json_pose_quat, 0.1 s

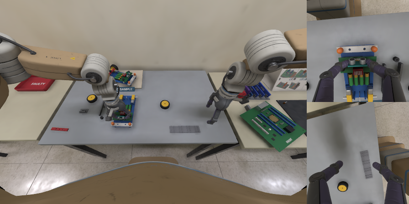R 340 -267 936, 0 0 -100, -97 26 0, 75, tips 0 -46 146, 0 45 146. L 356 175 864, -2 0 -100, 4 100 0, 37, tips 0 26 145, 0 -27 146. Base. Head 0 54. Camera 94 -1 1374, 58 0 -81, 0 -100 0
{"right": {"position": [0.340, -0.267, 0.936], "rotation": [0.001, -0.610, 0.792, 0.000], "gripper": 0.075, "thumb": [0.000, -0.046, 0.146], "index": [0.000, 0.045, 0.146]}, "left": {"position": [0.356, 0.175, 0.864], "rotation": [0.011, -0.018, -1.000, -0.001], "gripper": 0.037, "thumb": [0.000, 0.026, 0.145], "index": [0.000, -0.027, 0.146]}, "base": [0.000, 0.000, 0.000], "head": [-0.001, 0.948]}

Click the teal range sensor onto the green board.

{"right": {"rotation": [0.000, -0.610, 0.792, 0.000], "index": [0.000, 0.046, 0.146]}, "left": {"position": [0.355, 0.174, 0.862], "rotation": [0.011, -0.017, -1.000, -0.002], "gripper": 0.022, "thumb": [0.000, -0.006, 0.131], "index": [0.000, 0.019, 0.122]}, "head": [0.001, 0.948]}
